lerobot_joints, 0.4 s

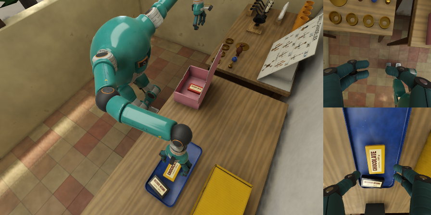R joints 132 72 -105 55 101 -89 6, 642 -467 79, 1 -21 -98, 100 3 1, 74, tips 0 -46 145, 12 45 147, -12 46 147. L joints 150 117 -86 130 -67 102 -43, 366 357 173, 17 0 -99, 1 -100 0, 32, tips 0 25 130, 12 -24 130, -12 -24 130. Torso joints 322. Base. Camera 715 -604 785, -32 43 -84, 85 52 -6
{"right_j1.pos": 131.9, "right_j2.pos": 72.3, "right_j3.pos": -104.6, "right_j4.pos": 54.8, "right_j5.pos": 101.1, "right_j6.pos": -88.6, "right_j7.pos": 6.2, "right_grip.pos": 59, "right_thumb_x.pos": 0.0, "right_thumb_y.pos": -46.5, "right_thumb_z.pos": 144.9, "right_index_x.pos": 11.5, "right_index_y.pos": 44.6, "right_index_z.pos": 146.9, "right_middle_x.pos": -11.5, "right_middle_y.pos": 45.5, "right_middle_z.pos": 146.8, "left_j1.pos": 150.5, "left_j2.pos": 117.3, "left_j3.pos": -85.9, "left_j4.pos": 130.0, "left_j5.pos": -66.9, "left_j6.pos": 101.7, "left_j7.pos": -43.4, "left_grip.pos": 25, "left_thumb_x.pos": 0.0, "left_thumb_y.pos": 25.4, "left_thumb_z.pos": 129.8, "left_index_x.pos": 11.5, "left_index_y.pos": -23.7, "left_index_z.pos": 130.2, "left_middle_x.pos": -11.5, "left_middle_y.pos": -23.7, "left_middle_z.pos": 130.3, "t1.pos": 322.3, "forward.pos": 0.0, "left.pos": 0.0, "turn_left.pos": 0.0}

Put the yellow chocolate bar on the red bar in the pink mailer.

{"right_j1.pos": 130.3, "right_j2.pos": 72.9, "right_j3.pos": -104.4, "right_j4.pos": 57.0, "right_j5.pos": 100.7, "right_j6.pos": -86.7, "right_j7.pos": 7.5, "right_grip.pos": 57, "right_thumb_x.pos": 0.0, "right_thumb_y.pos": -43.5, "right_thumb_z.pos": 146.0, "right_index_x.pos": 11.5, "right_index_y.pos": 44.4, "right_index_z.pos": 146.9, "right_middle_x.pos": -11.5, "right_middle_y.pos": 45.2, "right_middle_z.pos": 146.9, "left_j1.pos": 150.5, "left_j2.pos": 117.2, "left_j3.pos": -85.9, "left_j4.pos": 129.9, "left_j5.pos": -66.9, "left_j6.pos": 101.7, "left_j7.pos": -43.3, "left_grip.pos": 25, "left_thumb_x.pos": 0.0, "left_thumb_y.pos": 25.4, "left_thumb_z.pos": 129.9, "left_index_x.pos": 11.5, "left_index_y.pos": -24.0, "left_index_z.pos": 130.3, "left_middle_x.pos": -11.5, "left_middle_y.pos": -24.1, "left_middle_z.pos": 130.3, "t1.pos": 322.3, "forward.pos": -0.2, "left.pos": 0.0, "turn_left.pos": 0.0}
